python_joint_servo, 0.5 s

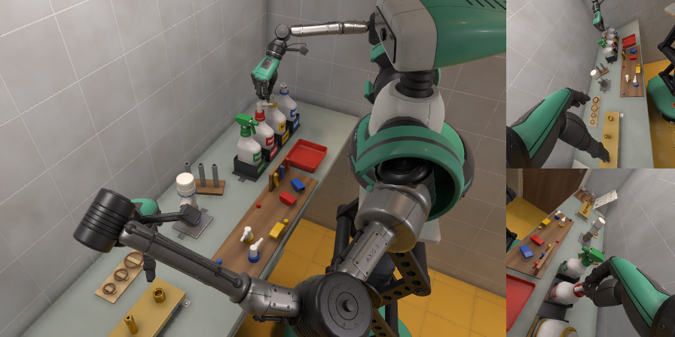R joints 89 89 -95 97 123 -65 -66, 409 -392 1079, 0 0 -100, 43 90 1, 0, tips 15 44 123, 24 52 125, 6 53 124, -10 43 57, -22 42 52. L joints 72 71 -40 77 111 -102 -57, 438 422 1259, 0 0 -100, -35 94 0, 96, tips 15 12 123, 21 -106 124, 4 -106 125, -13 -107 122, -28 -104 102. Torso joints 391. Base. Camera 156 784 1823, 19 -72 -67, -97 -24 -2
right.servo_j([1.562, 1.546, -1.664, 1.690, 2.148, -1.131, -1.153])
right.gripper.move(0.000)
right.move_thumb(0.015, 0.044, 0.123)
right.move_index(0.024, 0.052, 0.125)
right.move_middle(0.006, 0.053, 0.124)
right.move_ring(-0.010, 0.043, 0.057)
right.move_little(-0.022, 0.042, 0.052)
left.servo_j([1.249, 1.246, -0.693, 1.348, 1.931, -1.788, -1.004])
left.gripper.move(0.096)
left.move_thumb(0.015, 0.012, 0.123)
left.move_index(0.021, -0.106, 0.124)
left.move_middle(0.004, -0.106, 0.125)
left.move_ring(-0.013, -0.107, 0.122)
left.move_little(-0.028, -0.104, 0.102)
torso.move(0.391)
base.move(0.000, 0.000, 0.000)

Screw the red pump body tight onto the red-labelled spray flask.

right.servo_j([1.553, 1.438, -1.651, 1.591, 2.185, -1.219, -1.276])
right.gripper.move(0.044)
right.move_thumb(0.015, 0.016, 0.124)
right.move_index(0.024, 0.076, 0.125)
right.move_middle(0.006, 0.077, 0.125)
right.move_ring(-0.010, 0.041, 0.066)
right.move_little(-0.021, 0.040, 0.059)
left.servo_j([1.249, 1.245, -0.693, 1.347, 1.931, -1.788, -1.004])
